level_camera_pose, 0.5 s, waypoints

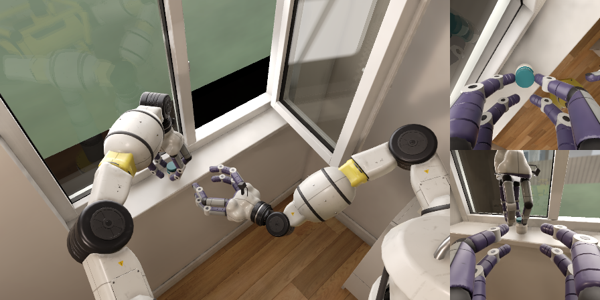R -77 966 735, -79 11 61, 61 0 79, 78, tips 29 -52 235, 29 52 235, -29 52 235, -29 -52 235. L -235 962 803, 0 100 0, 97 0 -26, 44, tips 29 34 235, 29 -35 235, -29 -25 234, -29 25 234. Camera 1038, 0 72 69, 100 0 0
R481741434421511561561500579078t500500500i500500500m500500500r500500500 L441741451500600500597500474044t500500500i500500500m500500500r500500500

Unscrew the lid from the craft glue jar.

L441741451500600500597500474025t500471489i500540484m500527487r500473487
